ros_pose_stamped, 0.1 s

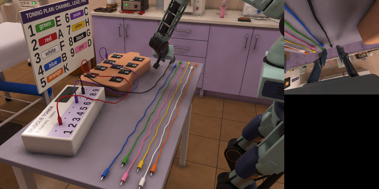R 568 -250 50, 12 -81 -57, 99 14 0, 41. Base. Camera 133 965 549, 38 -78 -49, -90 -44 -1
pose: {position: {x: 0.5676, y: -0.2496, z: 0.0496}, orientation: {x: 0.581, y: 0.670, z: -0.302, w: 0.350}}
gripper: {position: 0.0405}
base: {forward: 0.0000, left: 0.0000, turn_left: 0.000}

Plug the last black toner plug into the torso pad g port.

pose: {position: {x: 0.5680, y: -0.2538, z: 0.0482}, orientation: {x: 0.582, y: 0.669, z: -0.302, w: 0.349}}
base: {forward: -0.0001, left: 0.0001, turn_left: 0.000}
